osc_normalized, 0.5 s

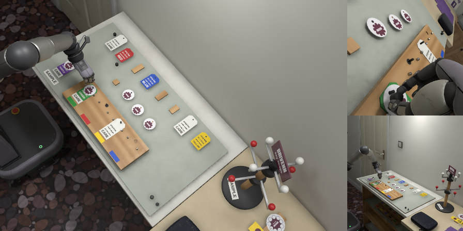R 406 -298 81, 1 0 -100, 0 -100 0, 4, tips 13 28 104, 13 52 106, 6 37 60, -8 34 53. Base. Camera 118 -1003 1314, 35 26 -90, 76 -63 11

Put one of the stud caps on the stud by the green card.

[-0.007, -0.059, 0.003, 0.000, 0.000, 0.000, 0.99, 0.000, 0.000, 0.000, 0.000, 0.000, 0.000, 0.000, 0.000, 0.000, 0.000, 0.000, 0.000, 0.000, 0.000, 0.000]
